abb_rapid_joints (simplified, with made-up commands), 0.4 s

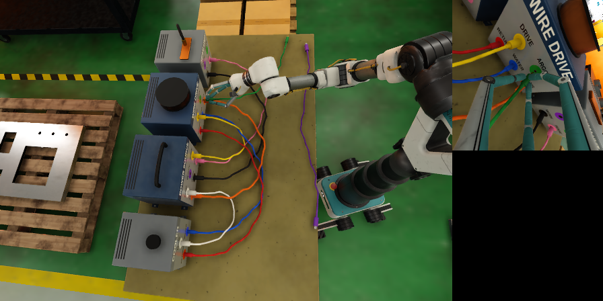R joints -1 31 8 117 14 -66 86, 605 -499 123, 78 -21 -60, 3 -93 36, 11, tips 0 -11 199, 8 4 198, -11 10 200. Torso joints 408. Base. Camera 580 96 1089, 2 -34 -94, -96 27 -12
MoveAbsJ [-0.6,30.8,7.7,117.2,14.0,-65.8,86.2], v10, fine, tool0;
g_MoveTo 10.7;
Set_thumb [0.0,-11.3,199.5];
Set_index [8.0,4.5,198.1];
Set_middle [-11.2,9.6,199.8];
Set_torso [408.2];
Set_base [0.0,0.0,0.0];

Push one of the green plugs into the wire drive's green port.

MoveAbsJ [-0.6,30.8,7.8,117.3,14.0,-65.9,86.2], v10, fine, tool0;
g_MoveTo 0.0;
Set_thumb [0.0,-8.8,198.5];
Set_index [7.5,5.0,198.1];
Set_middle [-7.7,5.6,197.8];
Set_base [0.1,0.0,0.0];
